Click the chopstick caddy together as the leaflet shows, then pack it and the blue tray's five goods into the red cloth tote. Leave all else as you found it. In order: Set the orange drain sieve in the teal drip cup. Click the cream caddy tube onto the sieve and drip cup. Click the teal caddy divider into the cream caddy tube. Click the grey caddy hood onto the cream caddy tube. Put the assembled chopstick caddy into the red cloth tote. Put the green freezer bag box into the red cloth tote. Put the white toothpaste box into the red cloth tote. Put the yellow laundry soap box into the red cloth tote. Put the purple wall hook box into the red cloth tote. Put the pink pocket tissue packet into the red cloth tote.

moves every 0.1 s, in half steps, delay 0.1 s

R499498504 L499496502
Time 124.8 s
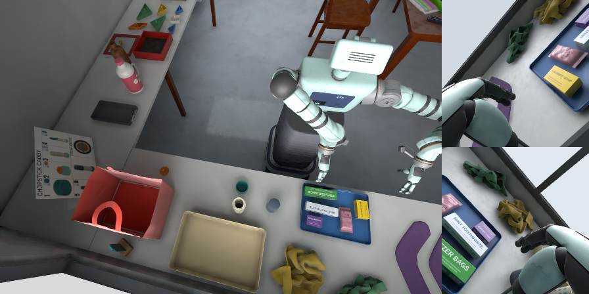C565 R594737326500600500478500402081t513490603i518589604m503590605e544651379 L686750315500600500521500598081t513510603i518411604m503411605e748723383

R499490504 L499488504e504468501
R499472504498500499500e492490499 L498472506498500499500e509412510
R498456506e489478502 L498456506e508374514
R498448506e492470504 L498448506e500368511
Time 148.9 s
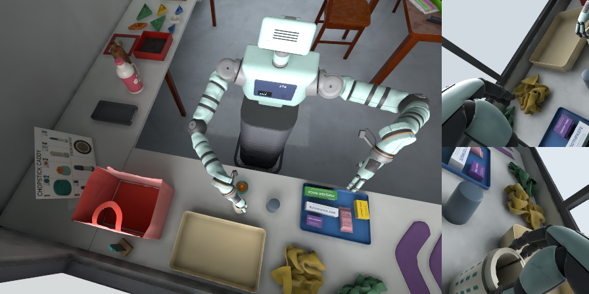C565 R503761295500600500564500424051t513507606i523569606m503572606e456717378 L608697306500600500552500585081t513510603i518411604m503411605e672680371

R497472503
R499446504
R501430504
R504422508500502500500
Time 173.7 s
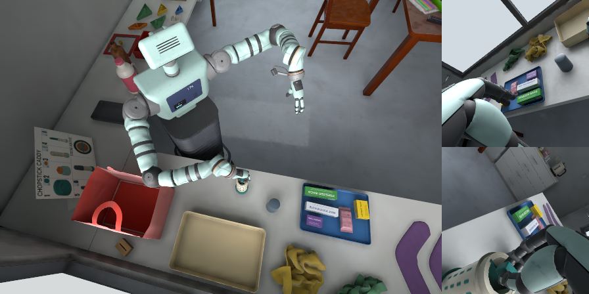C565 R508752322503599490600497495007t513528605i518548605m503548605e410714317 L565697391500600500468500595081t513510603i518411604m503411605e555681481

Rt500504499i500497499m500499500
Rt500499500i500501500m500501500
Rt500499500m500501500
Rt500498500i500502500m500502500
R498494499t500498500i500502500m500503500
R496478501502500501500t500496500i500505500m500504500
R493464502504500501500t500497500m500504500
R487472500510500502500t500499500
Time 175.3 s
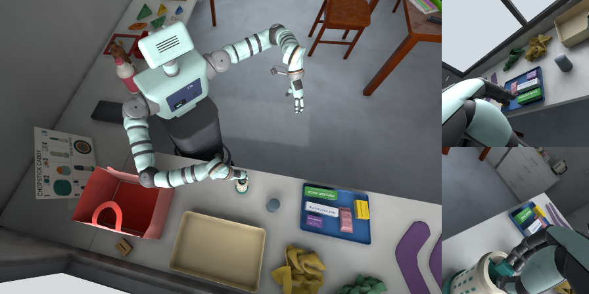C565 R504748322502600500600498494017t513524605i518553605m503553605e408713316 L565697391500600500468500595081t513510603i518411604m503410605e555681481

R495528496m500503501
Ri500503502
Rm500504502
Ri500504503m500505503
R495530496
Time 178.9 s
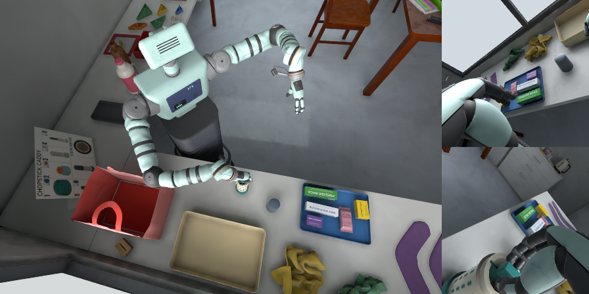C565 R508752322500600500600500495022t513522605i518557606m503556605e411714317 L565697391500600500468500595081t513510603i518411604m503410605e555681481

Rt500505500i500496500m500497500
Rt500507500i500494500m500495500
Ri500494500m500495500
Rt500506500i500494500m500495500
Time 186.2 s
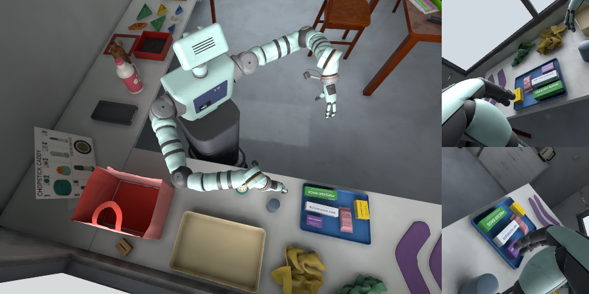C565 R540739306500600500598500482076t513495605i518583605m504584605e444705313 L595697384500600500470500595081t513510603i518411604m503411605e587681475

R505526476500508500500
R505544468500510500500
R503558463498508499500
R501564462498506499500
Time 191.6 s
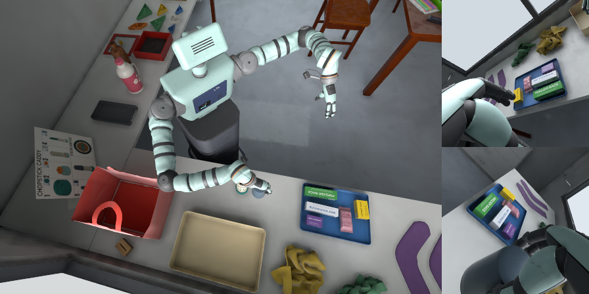C565 R525736309501600499593499464050t516506606i522569606m502569606e431705310 L595697384500600500470500595081t513510603i518411604m503410605e587681475

R440432536502504501500
R439464537
R442498536501502503500
R453518530
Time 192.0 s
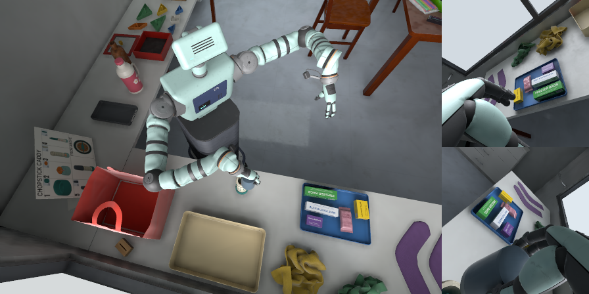C565 R512726316501600499593499462050t516506606i522569606m502569606e420696308 L595697384500600500470500595081t513510603i518411604m503411605e587681475

R466526522502502501500
R483518513
hold
R497498501
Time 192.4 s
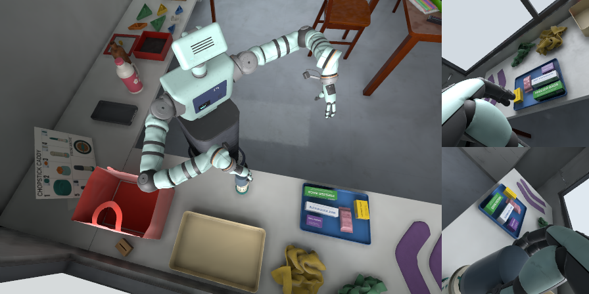C565 R506730320501600500592499461050t516506606i522569606m502569606e414698308 L595697384500600500470500595081t513510603i518411604m503410605e587681474

hold
R497500501
R501512504
R505526508
R504528508501500498500
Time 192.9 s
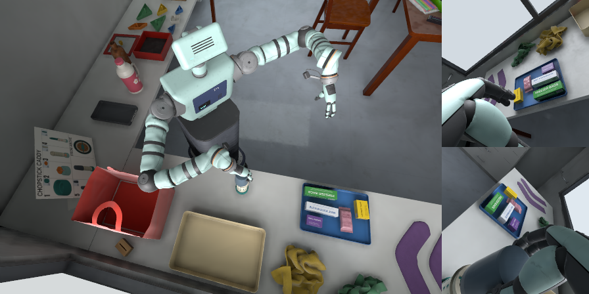C565 R507732321500600500592500461050t516506606i522569606m502569606e414699308 L595697384500600500470500595081t513510603i518411604m503410605e587681474

R499524504
R497520501
R497516501
R497514501
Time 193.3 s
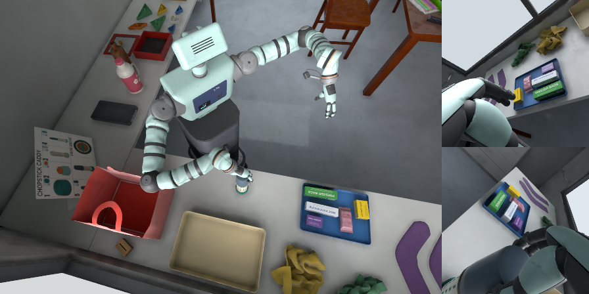C565 R508738321501600500592499461050t516506606i522569606m502569606e414703309 L595697384500600500470500595081t513510603i518411604m503410605e587681474

R498514499
R498512499
R498518499
R499524497
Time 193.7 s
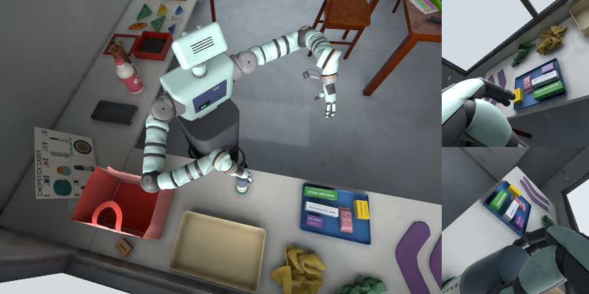C565 R508741321501600500592499461050t516506606i522569606m502569605e414705309 L595697384500600500470500595081t513510603i518411604m503410605e587681474

R499528497
hold
R496526499
hold
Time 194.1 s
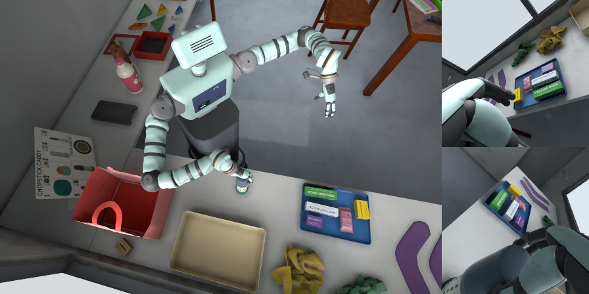C565 R508741321501600500592499461051t516505606i522569606m502568605e415706309 L595697384500600500470500595081t513510603i518411604m503411605e588681474

hold
R497528497
R497532497
R496532494
hold
R498530495
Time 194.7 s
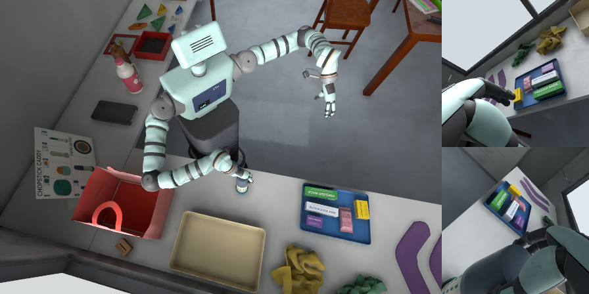C565 R508742321502600500592499461051t516505606i522569606m502568605e415706309 L595697385500600500470500595081t513510603i518411604m503410605e588681474

R499530497
R498530499
R496530501
R494530500
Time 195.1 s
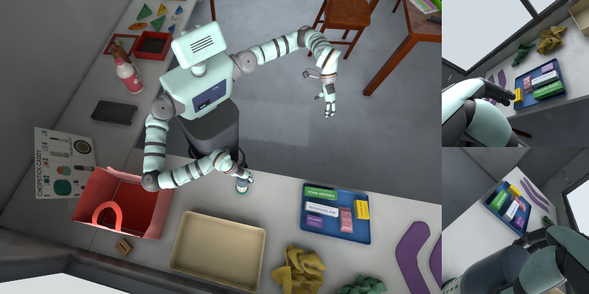C565 R508742321502600500592498461051t515505606i522568606m501568604e415706309 L595697384500600500470500595081t513510603i518411604m503411605e588681474

R492532497
hold
R495530496
hold
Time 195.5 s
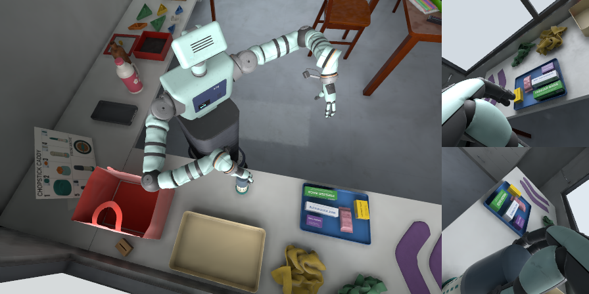C565 R508742321502600500592498461051t515505606i522568606m501568604e414706309 L595697385500600500470500595081t513510603i518411604m503411605e588681474

hold
hold
R496514501
R493496502
R493480502
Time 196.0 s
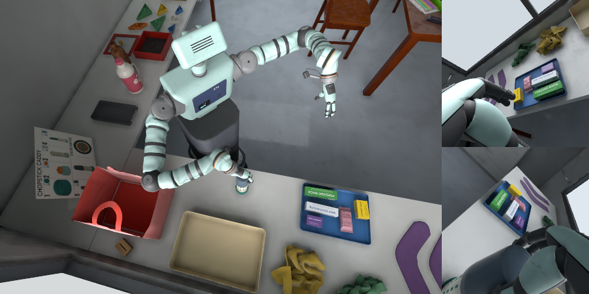C565 R508741321501600500592499461051t515505606i522568606m501568605e414706309 L595697384500600500470500595081t513510603i518411604m503411605e588681474

R495468502
R496470505
hold
hold
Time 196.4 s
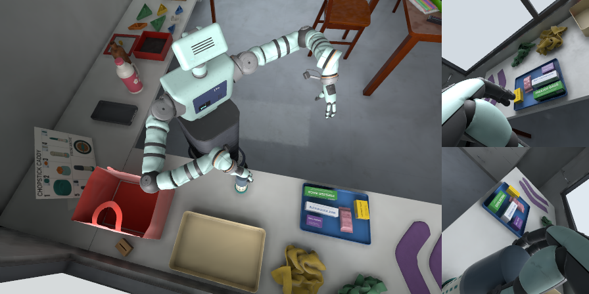C565 R507737321501600500592499461050t515505606i522568606m501568605e414702309 L595697384500600500470500595081t513510603i518411604m503411605e587681475

hold
hold
hold
hold
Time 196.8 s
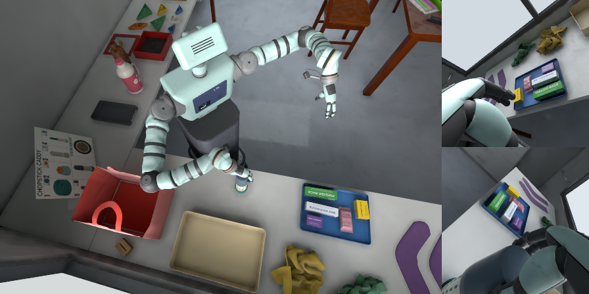C565 R508737321501600500592499461050t515505606i522568606m501568605e414702309 L595697384500600500470500595081t513510603i518411604m503410605e587681474

R497498501
hold
hold
hold
R498472499
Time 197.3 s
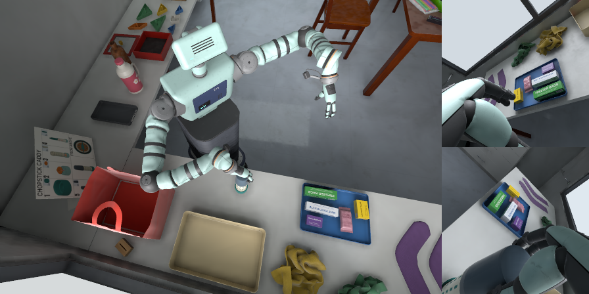C565 R508737321501600500592499461050t515505606i522568606m501568605e414702309 L595697384500600500470500595081t513510603i518411604m503411605e587681475

R494446500
R477438498500502500500
R457440495500504500500
R434438489500506500500
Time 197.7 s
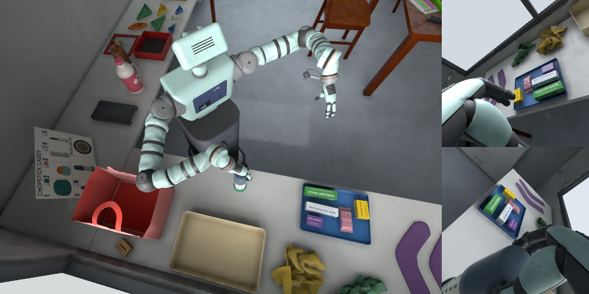C565 R505727321501600500592499460050t515505606i522569606m501568605e413696308 L595697384500600500470500595081t513510603i518411604m503410605e587681475

R417438482499508502500
R412438478499508502500
R411440476502510501500
R410442473502512501500
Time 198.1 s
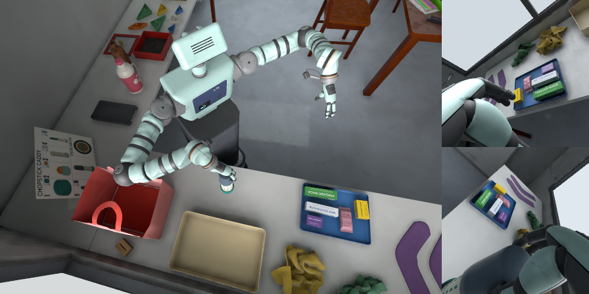C565 R487714317501600500589499455050t515505606i522569606m501568605e396685312 L595697384500600500470500595081t513510603i518411604m503411605e587681475

R410444473499512502500
R410446471499512502500
R409448469502512501500
R407448468502512501500
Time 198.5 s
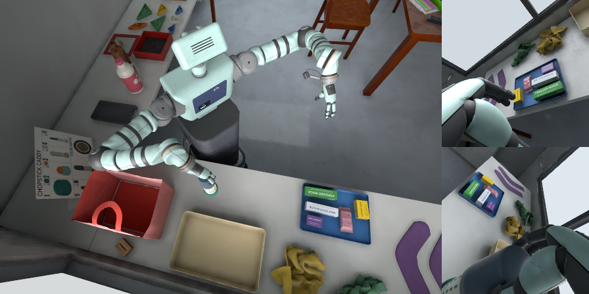C565 R467702310501600500585499447050t515505606i522569607m501568605e376674324 L595697384500600500470500595081t513510603i518411604m503411605e587681474

R408450466499514502500
R408452466499514502500
R408452466499514502500
R409454464499514502500
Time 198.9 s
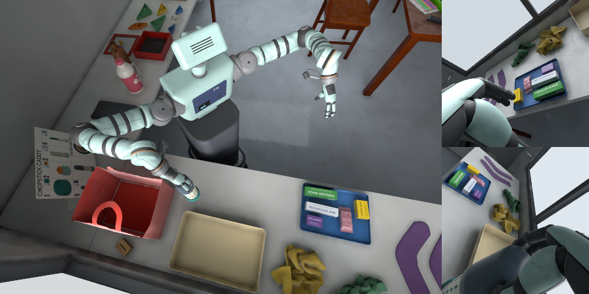C565 R447692303501600500579500438050t515505606i522569607m501568605e362662343 L595697384500600500470500595081t513510603i518411604m503410605e587681474

R409456463500514500500
R407458462500516500500
R407460462499516502500
R408464460499516502500
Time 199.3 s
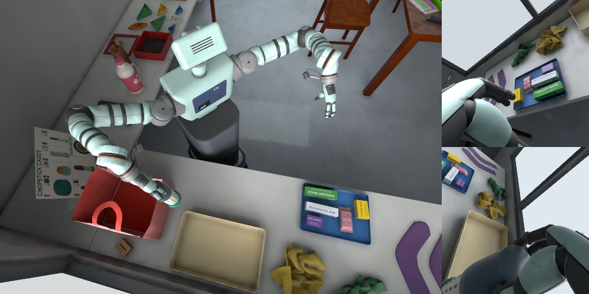C565 R426682294501600500571499430050t515505606i522569607m501568605e357656358 L595697384500600500470500595081t513510603i518411604m503411605e587681474

R409466458499516502500e497502509
R408470455501518503500e497506501
R408476454501518503500
R410484448499518502500
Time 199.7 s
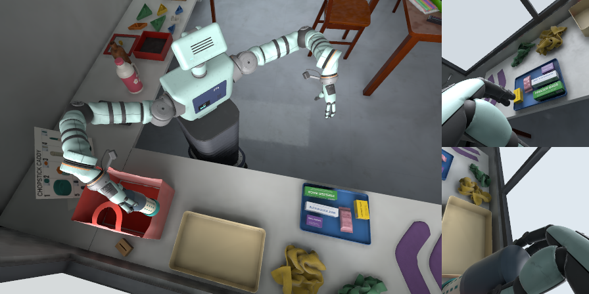C565 R406676284501600501562500421050t515505606i522569607m501568605e356656362 L595697384500600500470500595081t513510603i518411604m503410605e588681474

R416496446499520502500
R435522451499518504500
R461548460499514504500
R483574477499510502500
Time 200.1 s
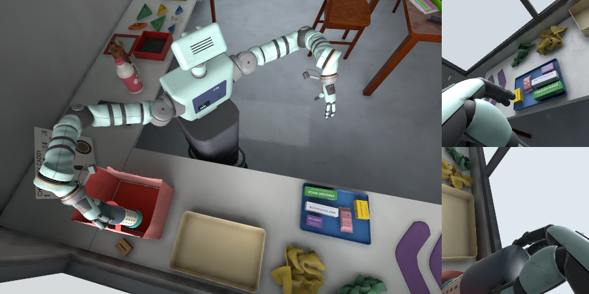C565 R389678273500600500551500414050t515505606i522569607m501568605e357657359 L595697384500600500470500595081t513510603i518411604m503411605e588681474

R498594495
R501600503
R501602503
R501602503
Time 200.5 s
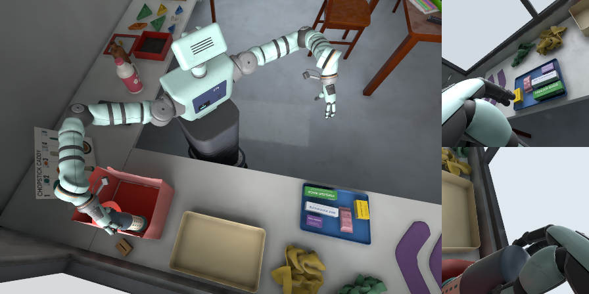C565 R388700271500600500548500412050t515505606i522569607m501568605e356657361 L595697384500600500470500595081t513510603i518411604m503410605e587681474

R501602503
R501602503
R501598503
R501590503
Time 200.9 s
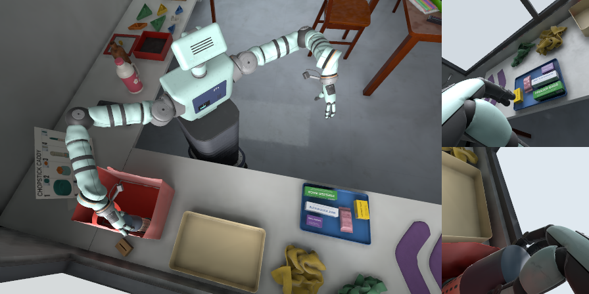C565 R388724271500600500548500412050t515505606i522569607m501568605e356659358 L595697383500600500470500595081t513510603i518411604m503411605e588681474

R501578503
R501558503
R501534503
R499514504
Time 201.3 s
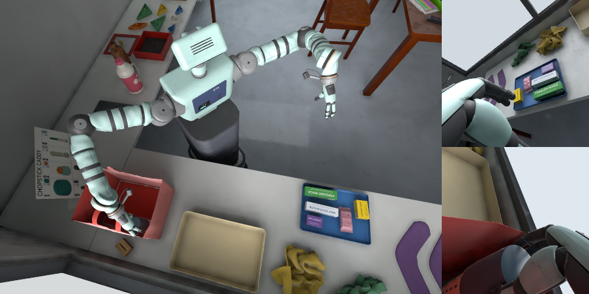C565 R389740271500600500548500412050t515505606i522569607m501568605e357662353 L595697383500600500470500595081t513510603i518411604m503410605e588681474

hold
hold
hold
Rt499523498i500501500m500496499
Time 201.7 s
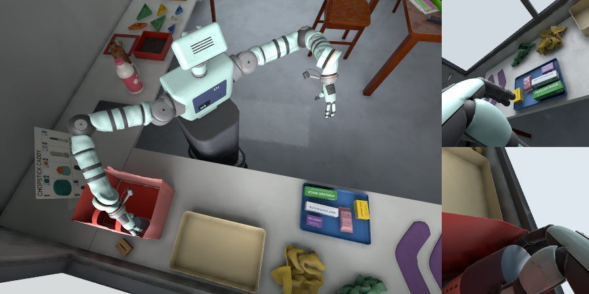C565 R389741271500600499548500412050t515505606i522569606m501568605e357663352 L595697384500600500470500595081t513510603i518411604m503411605e588681474

Rt495489497i501512500m499519500
Rt494489497i501515499m499524499
Rt494488497i501515498m500524498
Rt498492498i501507499m500509498
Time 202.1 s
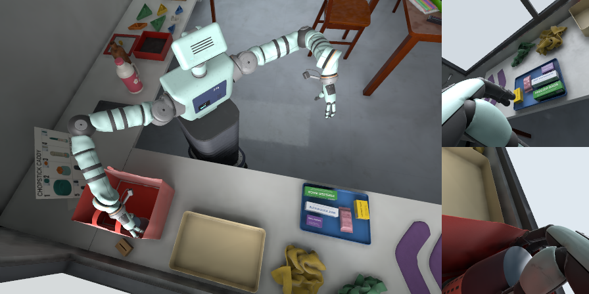C565 R389742271500600500548500412072t511499605i523581606m500586605e357663352 L595697384500600500470500595081t513510603i518411604m503410605e588681474

Rt501496499i498500500m501495500
Rt503500500i496496500m502490501
Rt503502501i495498500m502491501
Ri496499500
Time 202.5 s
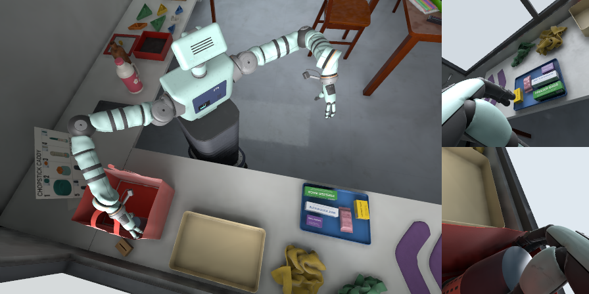C565 R389742271500600500548500412077t512494603i521582606m502585605e357663352 L595697384500600500470500595081t513510603i518411604m503411605e587681474

Rt501502501
Ri499499500
Rm501500500
hold
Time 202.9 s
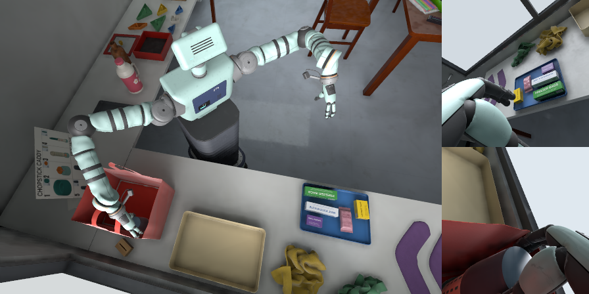C565 R389742271500600500548500412073t513496604i518582606m503582605e357663352 L595697384500600500470500595081t513510603i518411604m503410605e588681474

hold
R501496503
hold
R501496504
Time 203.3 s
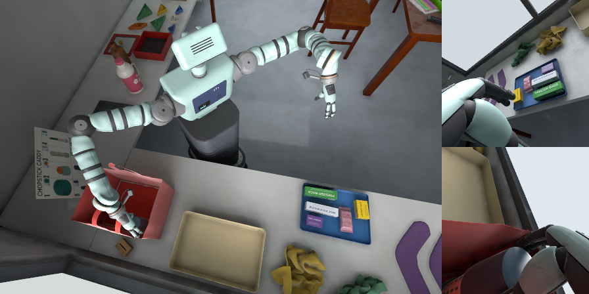C565 R389741271500600500548500412073t513496605i518582606m504582605e357663352 L595697384500600500470500595081t513510603i518411604m503410605e588681474

hold
hold
hold
hold
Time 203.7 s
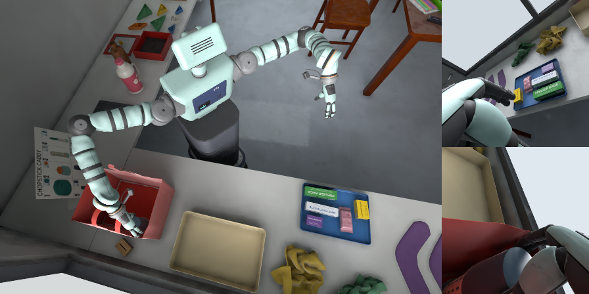C565 R389741271500600500548500412073t513496605i518582606m504582605e357663352 L595697384500600500470500595081t513510603i518411604m503410605e588681474

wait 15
R499468502 L522492504500498500500t500497501i500503501m500503500
R501440503 L549490505500496500500t500492501i500509501m500509500
R514428503500496500500 L566510505500494500500t500495501i500504501m500502500
R530424505500494500500 L575534504500490500500t500478503i500514502m500508500
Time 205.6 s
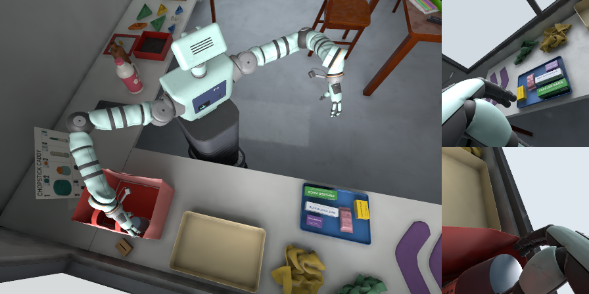C565 R389733271500600500549500413073t513496605i518582606m504582605e356661354 L602696384500600500468500595077t513506605i518417606m504416605e588682473

R553424513500488500500 L563560502500488500500t500497500i500502500m500503500
R570428519500482500500 L542580501498486499500t500491501i500505501
R579434529500478500500e499504497 L524590505499486497500t501477498i499514500m500508500
R582440537501474498500 L512592507501488498500t500504499i500498499m500501500
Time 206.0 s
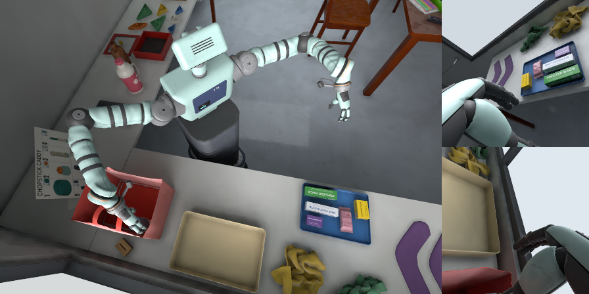C565 R402717274499600500558501418073t513496605i518582606m504582605e357659357 L614712384500600500459500591063t513496606i518422607m504419605e589688473

R582446543501472498500 L505592508500490500500t501488499i500508500m500507500
R583452547501470498500 L502592511500492500500t500509499i501498499m500505500e494544515
R583458554501466498500 L501594515500492500500t500509499i500496499m500499500
R582464562501466498500 L498594516500492500500t499514499i500492499m500495500
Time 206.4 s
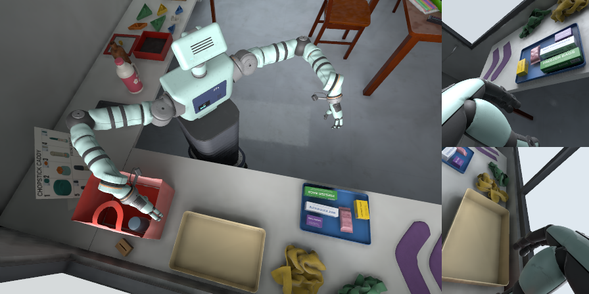C565 R421706284499600500574500433073t513496605i518582606m504582605e357660355 L616733385500600500453500588048t513488605i518429606m504426605e588696477

R577468569501464498500 L498592518498492499500
R567474572501464498500 L496592522501492498500
R545482568501472498500 L497588526501494498500
R524490556503480499500 L497584531500494500500
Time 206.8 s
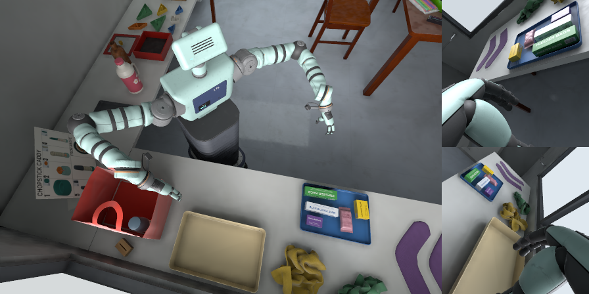C565 R437700298499600499589500455073t513496605i518582606m504582605e358661352 L616755390500600500447500585067t512500605i518421606m504421605e585705481

R508494531503488499500 L497566526
R500496511 L497544520500498500500
L498522512
R498500499
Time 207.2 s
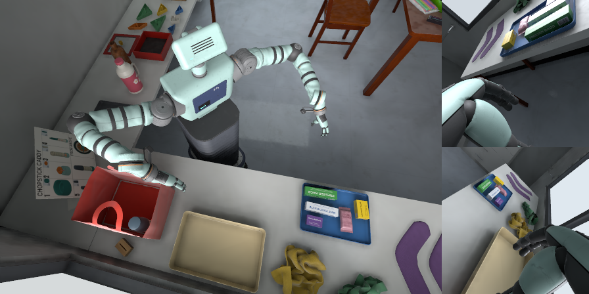C565 R439699304500600500592500461073t513496605i518582606m504582605e357661353 L615768395500600500445500584067t512501605i518421606m504421605e582712484

hold
hold
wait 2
L500496500
hold
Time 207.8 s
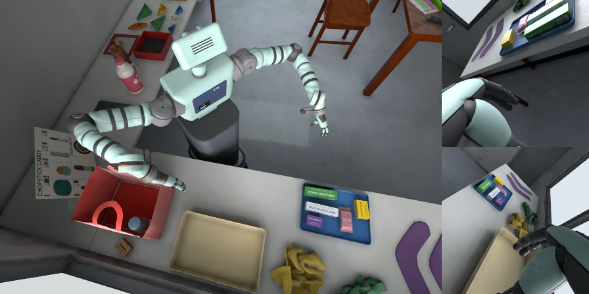C565 R439700304500600500592500461073t513496605i518582606m504582605e357661353 L615768395500600500445500583067t512501605i518421606m504421605e582712484

hold
hold
B500502497
B500506490
B500513479
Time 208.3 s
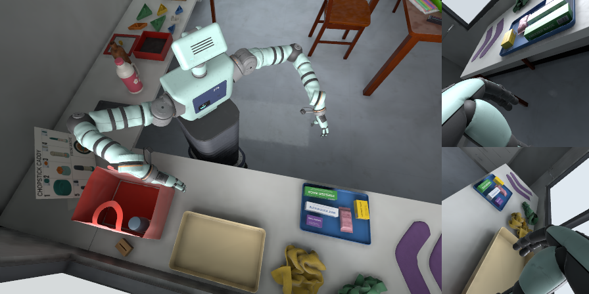C565 R439700304500600500592500461073t513496605i518582606m504582605e357661353 L615768394500600500445500584067t512501605i518421606m504421605e583712484

B500520467
B501525457
B501531449
B501536441
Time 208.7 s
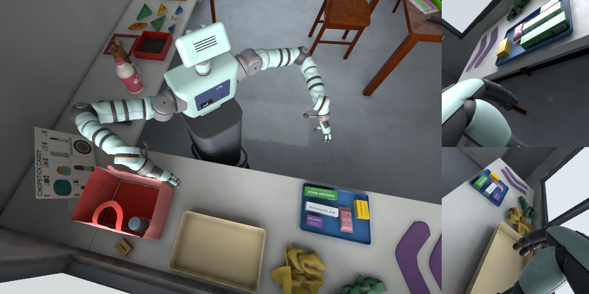C565 R433700311500600500588500452073t513496605i518582606m504582605e357661368 L618768384500600500454500589067t512501605i518421606m504421605e594712476

B502539434
B503542428
B503544426
B502545424
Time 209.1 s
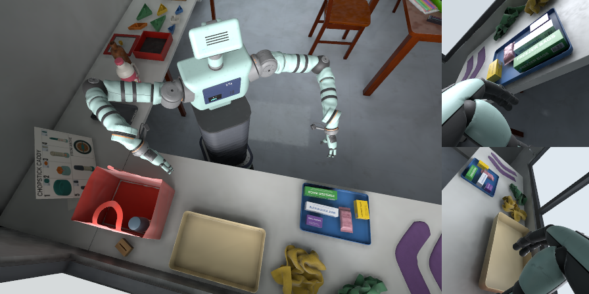C565 R425700327500600500577500436073t513496605i518582606m504582605e362661398 L620768361500600500472500596067t512501605i518421606m504421605e615712456

B502545424
L499496502 B503544426
B502542430
B502539435
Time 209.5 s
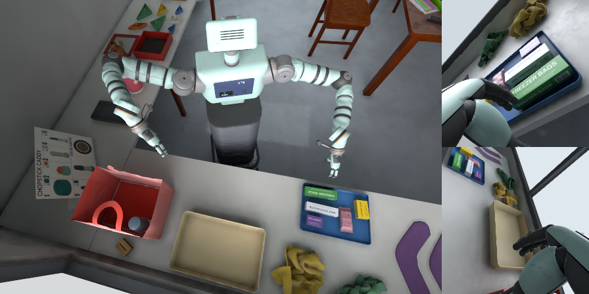C565 R420699347500600500559500420073t513496605i518582606m504582605e374661431 L618768335500600500495500600067t512501605i518421606m504421605e635712429

B502534442
B501530449
B500525458
B500518469
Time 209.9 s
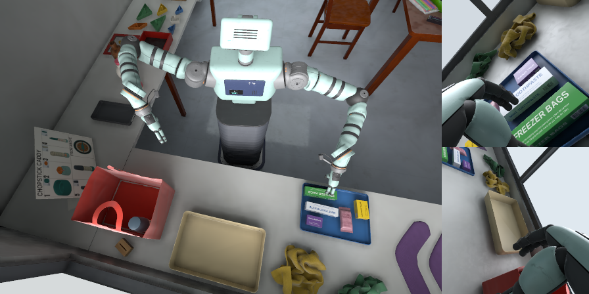C565 R419699363500600500544500410073t513496605i518582606m504582605e389661454 L611769315500600501514499599067t512501605i518421606m504421605e645712404

B500511480
B500505491
hold
hold
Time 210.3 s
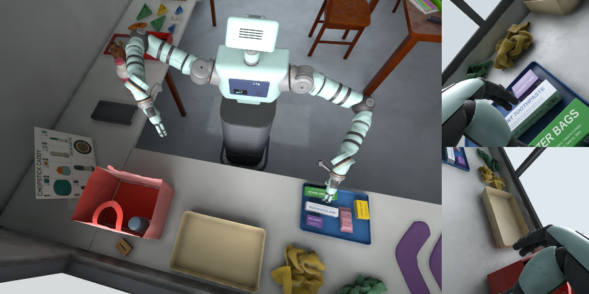C565 R419699370500600500537500407073t513496605i518582606m504582605e396661462 L608769308500600500521500598067t512501605i518421606m504421605e648712395

hold
hold
hold
Le501488496
